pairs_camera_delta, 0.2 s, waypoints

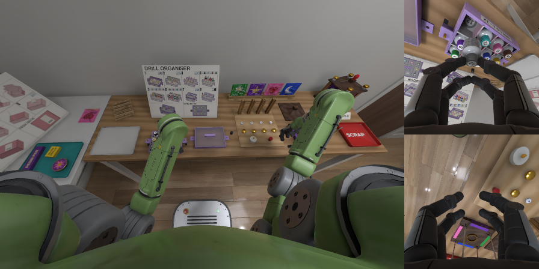R 418 30 647, 0 53 85, -50 -74 46, 26, tips 18 -21 146, 18 21 147, -18 21 147, -18 -21 147. L -157 4 658, -26 9 96, -85 45 -27, 15, tips 19 15 146, 18 -15 146, -18 -6 142, -18 6 142. Base. Camera 685, 0 -53 -85

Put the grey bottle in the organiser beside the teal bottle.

R: position x=+0 y=+0 z=+1 rotation rx=+0.1 ry=-0.1 rz=-0.1 grip=+1 thumb thumb_x=+0 thumb_y=+0 thumb_z=+1 index index_x=+0 index_y=+1 index_z=+0 middle middle_x=+0 middle_y=+1 middle_z=+0 ring ring_x=+0 ring_y=-1 ring_z=+0 | L: position x=+12 y=+21 z=+18 rotation rx=-0.1 ry=+0.7 rz=+0.4 grip=-14 thumb thumb_x=+0 thumb_y=-14 thumb_z=-6 index index_x=+0 index_y=+20 index_z=-8 middle middle_x=+0 middle_y=+9 middle_z=-4 ring ring_x=+0 ring_y=-9 ring_z=-4 | base forward=+0 left=+0 turn_left=+0.0
